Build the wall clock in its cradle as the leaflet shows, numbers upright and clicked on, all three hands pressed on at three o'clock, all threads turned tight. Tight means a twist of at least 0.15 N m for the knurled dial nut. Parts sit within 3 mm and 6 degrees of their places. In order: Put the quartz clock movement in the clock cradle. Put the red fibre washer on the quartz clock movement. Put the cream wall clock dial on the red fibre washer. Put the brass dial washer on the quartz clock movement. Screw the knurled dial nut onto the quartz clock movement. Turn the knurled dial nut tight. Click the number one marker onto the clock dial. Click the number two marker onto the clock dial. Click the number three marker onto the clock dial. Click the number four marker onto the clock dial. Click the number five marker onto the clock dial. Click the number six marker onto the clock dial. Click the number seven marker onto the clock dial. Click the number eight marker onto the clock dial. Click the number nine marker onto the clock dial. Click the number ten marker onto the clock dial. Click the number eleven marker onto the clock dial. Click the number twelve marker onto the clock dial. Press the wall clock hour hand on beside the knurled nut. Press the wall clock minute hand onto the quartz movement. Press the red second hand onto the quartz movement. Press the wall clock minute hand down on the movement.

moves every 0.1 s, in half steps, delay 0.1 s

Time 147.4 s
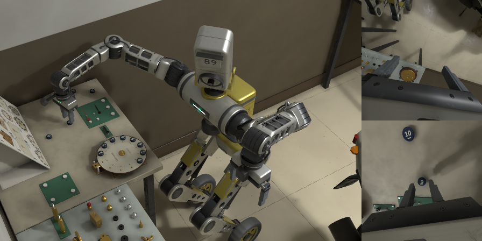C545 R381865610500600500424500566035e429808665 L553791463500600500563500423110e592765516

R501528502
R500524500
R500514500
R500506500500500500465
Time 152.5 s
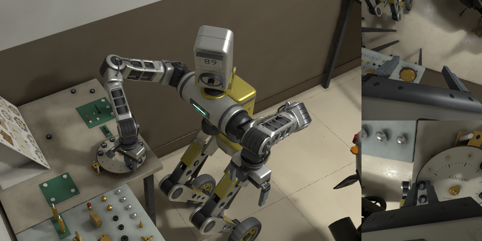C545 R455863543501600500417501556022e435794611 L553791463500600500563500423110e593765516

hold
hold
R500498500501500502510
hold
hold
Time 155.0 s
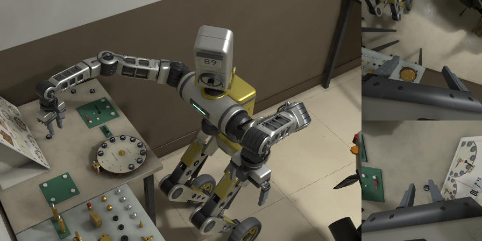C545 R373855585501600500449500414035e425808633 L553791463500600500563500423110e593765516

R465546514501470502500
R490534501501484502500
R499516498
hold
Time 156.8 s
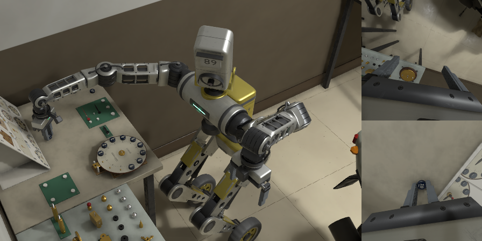C545 R364870589500600500472499404022e424817629 L553791463500600500563500423110e592765516

R503466497
R517442488500504500500
R537426477502508499500
R563432462502510499500
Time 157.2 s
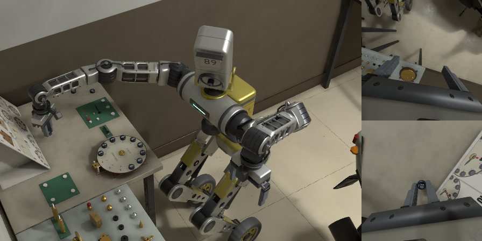C545 R366861587499600500470500405022e424813629 L553791463500600500563500423110e592765516

R586454448499510498500e505464532
R600478441499510498500e505470528
R605494437499512498500
R605500435499512498500
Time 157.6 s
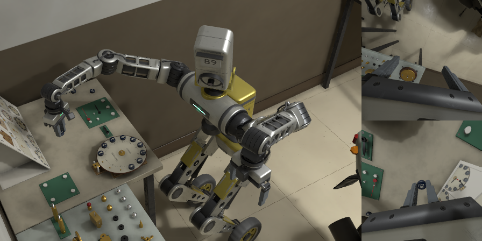C545 R384853576499600500463500407022e425805635 L553791463500600500563500423110e592765516

R605500435499510498500
R607500435499510498500
R607502435500510500500
R605500435500512500500
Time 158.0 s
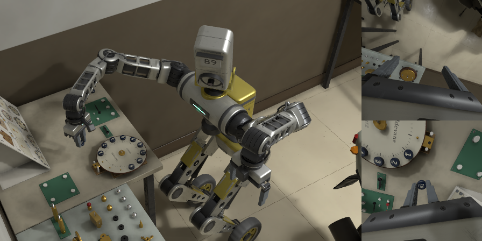C545 R410853561500600500455500411022e427802631 L553791463500600500563500423110e592765516

R604500438499512498500
R604502438499512498500e516482448
R604504438500510500500
R598510440498510501500
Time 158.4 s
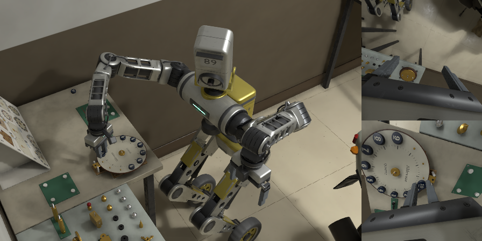C545 R432853548500600501447500415022e430799619 L553791463500600500563500423110e593765516

R586520448497510499500
R554528467499506498500
R523528486
R505518496
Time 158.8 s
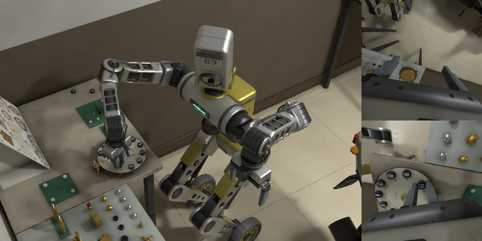C545 R445857540500600500444500417022e433800612 L553791463500600500563500423110e593765516

hold
hold
hold
R498508501500502500500
R498514501
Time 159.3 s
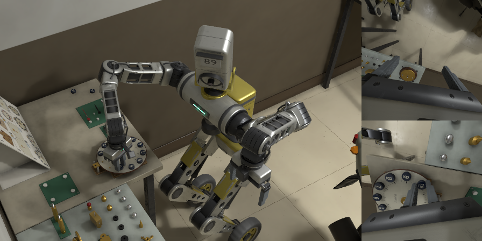C545 R445859540500600500444500417022e433801611 L553791463500600500563500423110e593765516

R498516501
R498516501
R496528506503500501500
R493538511506500500500
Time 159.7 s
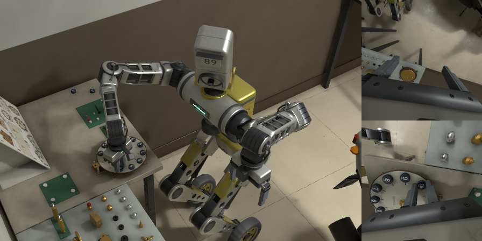C545 R445862540500600500443500418022e432802611 L553791463500600500563500423110e593765516

R494540513
R495534510
R497516505502500499500
R500500500500500500500
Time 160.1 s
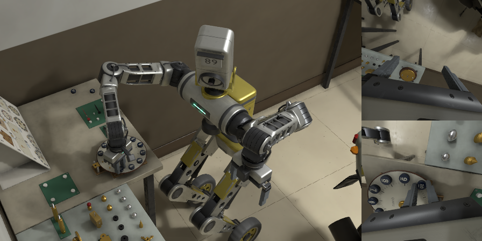C545 R445863540500600500443500418023e432803611 L554791463500600500563500423110e593765516

R501496497
R501496497500500500500
hold
hold
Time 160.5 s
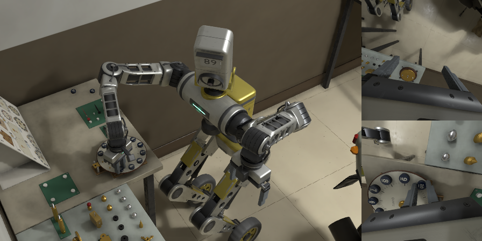C545 R445863540500600500443500418022e432803611 L553791463500600500563500423110e593765516

R500498500500500500510
hold
hold
hold
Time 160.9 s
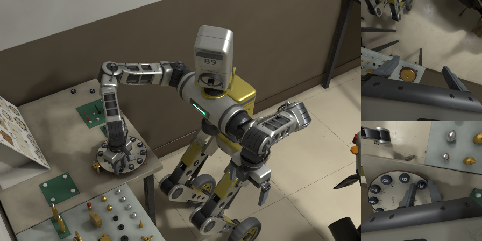C545 R445863540500600500443500418032e432803611 L553791463500600500563500423110e593765516

R500496500
R500484500500502500500
R498468507500506500500e504478511
R486460541500518500500e495472542
R471462577500528500503e482476580
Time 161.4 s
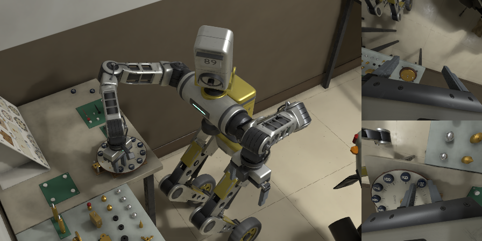C545 R444858541500600500441500420032e432799615 L553791463500600500563500423110e592765516

R461474604500536500500e476488605
R457488616500540500500e481496618
R456496620500542500500e488504622
R456500620502540499500e497512621
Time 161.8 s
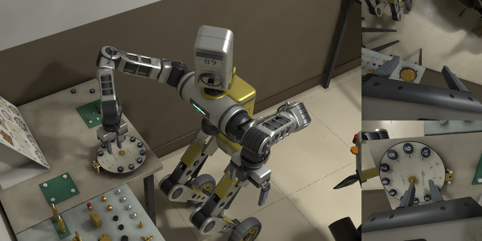C545 R437854561500600499423499436035e428797632 L553791463500600500563500423110e592765516

R454500621502540499500e506518618
R454500621502540499500
R456500620500542500500
R456502620502542499500
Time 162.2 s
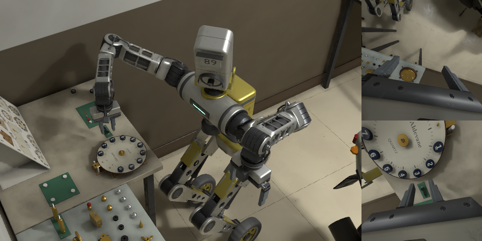C545 R427853586500600499408500461035e429801659 L553791463500600500563500423110e593765516

R454500621502540499500
R454500621502540499500
R454500621503540501500
R454500621503540501500
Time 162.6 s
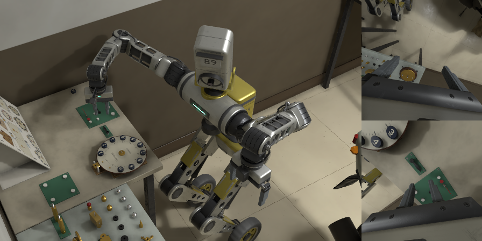C545 R417854615500600499400500494035e439814685 L553791463500600500563500423110e593765516

R454500621500540500500
R454500621500542500500
R454504621503542501500
R454510621503540501500
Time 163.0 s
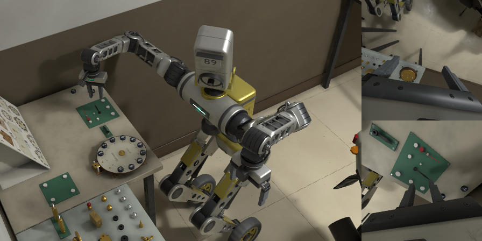C545 R408854637500600499402500521035e447822694 L553791463500600500563500423110e593765516

R459528609502538499500e533538523
R465544592502536499500e527538516
R477548556503524501500e518524511
R491540522503512501500
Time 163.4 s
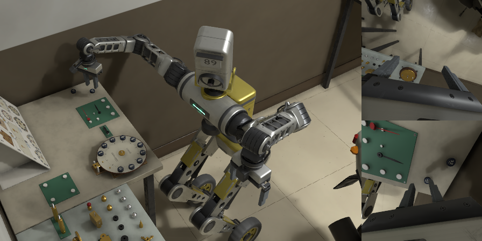C545 R400859660500600499412501548035e454831700 L553791463500600500563500423110e592765516

R497524503
hold
hold
R500500500
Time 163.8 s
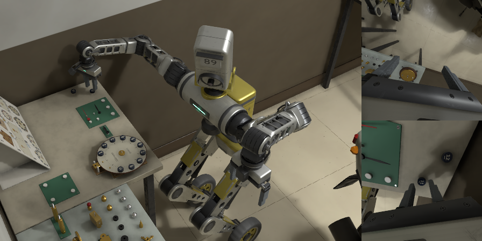C545 R398865663500600500415500552035e455832701 L553791463500600500563500423110e593765516

R500502500
R500510500500502500500
R501520502
R501526502
R500524500
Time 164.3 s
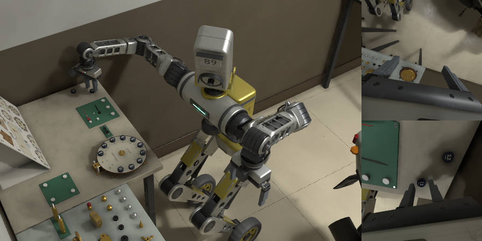C545 R398868663500600500415500553035e456832701 L553791463500600500563500423110e593765516

R500514500
R500504500500500500465
hold
hold
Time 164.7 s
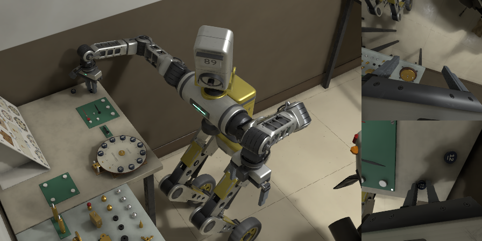C545 R398870663500600500415500553023e457833702 L553791463500600500563500423110e593765516

hold
R499498498
R499484498
R501466496500496500500
R506440479500482500500
R513424458500470500500
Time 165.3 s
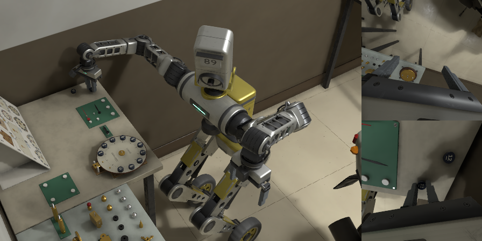C545 R399865662500600500414500551022e455831701 L553791463500600500563500423110e593765516

R523434423500464500500
R529458397500460500500
R533480384499458498500
R536492380499460498500
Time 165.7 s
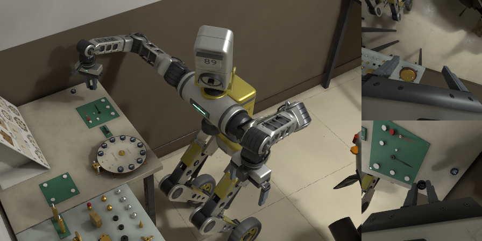C545 R403854648499600501404499529022e449825696 L553791463500600500563500423110e593765516

R537500378497460499500
R534502377498458501500e454448439
R534502377498458501500e456442431
R535500378498460501500e459442421
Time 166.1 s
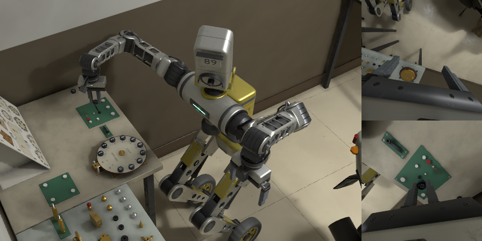C545 R411853622500600501400500499022e439815686 L553791463500600500563500423110e593765516

R535502378497460499500
R534502377499460498500
R534500377499458498500
R534500377498458501500
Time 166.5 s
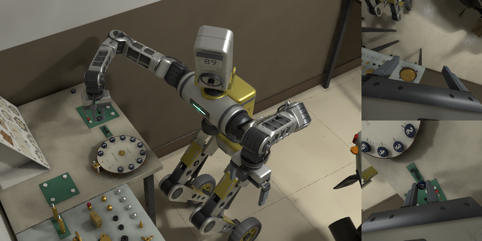C545 R418853596500600501405500469022e431804667 L553791463500600500563500423110e593765516

R533500377498460501500e486474389
R533500377498460501500e495478384
R535502378498460501500e501488384
R534504381498460501500e509496383
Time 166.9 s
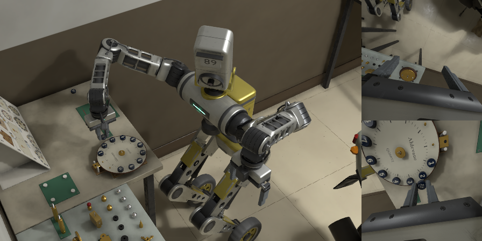C545 R426853570500600501419500442022e428798642 L553791463500600500563500423110e592765516

R531510386498460501500e516504389
R529518397498464501500e519512401
R518526433498476501500
R505530471498488501500
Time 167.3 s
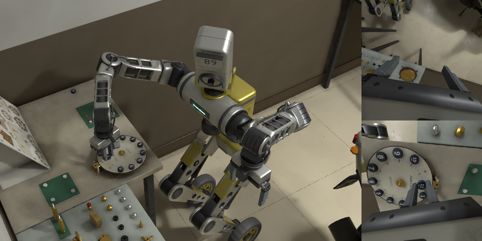C545 R434856544500600501441500420022e431800615 L553791463500600500563500423110e592765516

R498520494
R499508498
hold
hold
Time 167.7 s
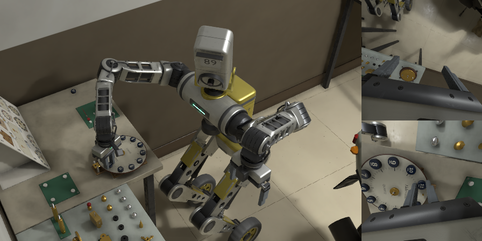C545 R434859542500600500443499418022e431801615 L553791463500600500563500423110e592765516

R499506503
R501512502
R500516500
R500518500502498499500
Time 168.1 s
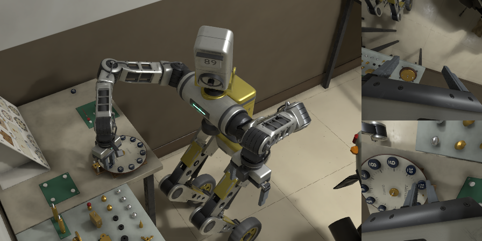C545 R434861542500600500443500418022e431802614 L553791463500600500563500423110e592765516

R503528503503498497500
R509538508505498496500
R509542508
R509536508
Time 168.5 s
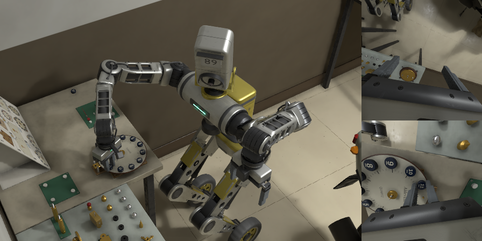C545 R434863542500600500444500417023e431803614 L554790463500600500563500423110e592765516

R504516505503500497500
R500500500500502500500
R498498501
hold
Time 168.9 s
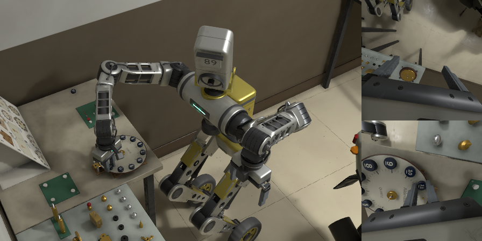C545 R434863542500600500443500418022e431803614 L553791463500600500563500423110e593765516

R500498500
hold
R500498500500500500510
hold
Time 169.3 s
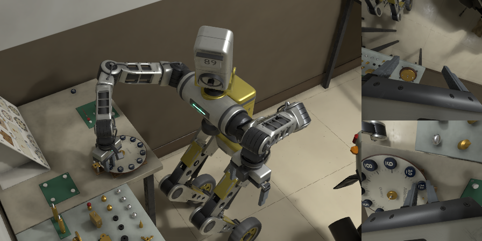C545 R434863542500600500443500418025e431803614 L553791463500600500563500423110e592765516

R500498500
hold
R500498500
R500484500499502498500
R497470505499512498500
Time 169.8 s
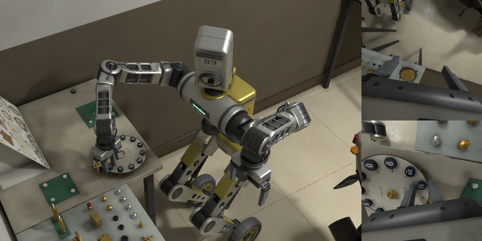C545 R434863542500600500443500418032e431803614 L553791463500600500563500423110e592765516

R486462528497542497500
R472462556494572496500e488474571
R461472579492590494500e484480598
R454486589490598495503e487490612
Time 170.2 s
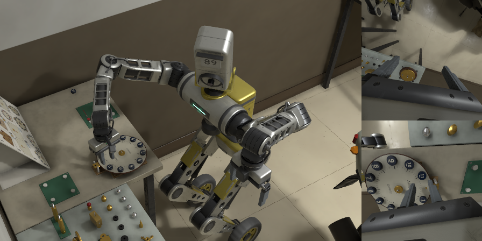C545 R431855548502600497422500437032e429799622 L553791463500600500563500423110e592765516

R451496592488600496500e493500616
R451498592489602497500e502502613
R449500593490602501500
R449500593491602503500
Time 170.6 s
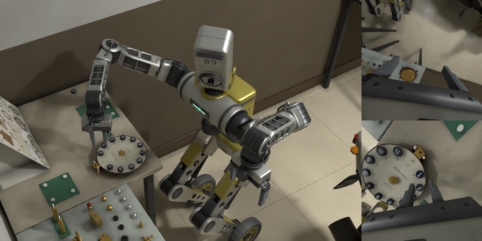C545 R420853570498599487401500515035e428799652 L553791463500600500563500423110e592765516

R448500596489600506500
R446500598492600507500
R446500598494602508500e524518572
R446498598495602510500e525516561
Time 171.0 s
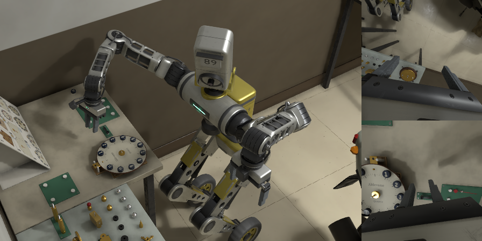C545 R408853591483598486438500578035e433803670 L553791463500600500563500423110e592765516

R447498600497602511500e522518552
R450500603499602511500e518518540
R450500603502602512500
R450498603504602513500
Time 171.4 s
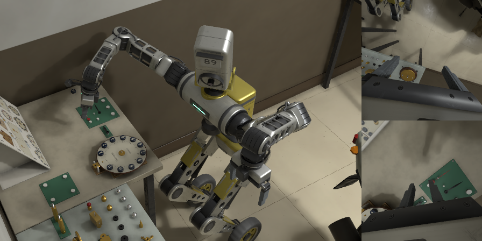C545 R398853609472596499498500600035e436806678 L553790463500600500563500423110e592765516

R451498605506602511500
R453498606508602510500
R457500605510600509500
R459500604511600507500e494492487
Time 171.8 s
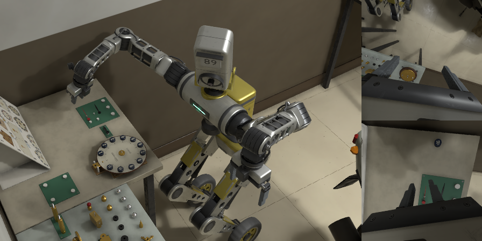C545 R388853632473593524567500574035e437809681 L553791463500600500563500423110e593765516

R460504602512602504500e488486477
R463510597514600504500e483490470
R471530584513596500500e476498460
R478546566512586498500e473504452
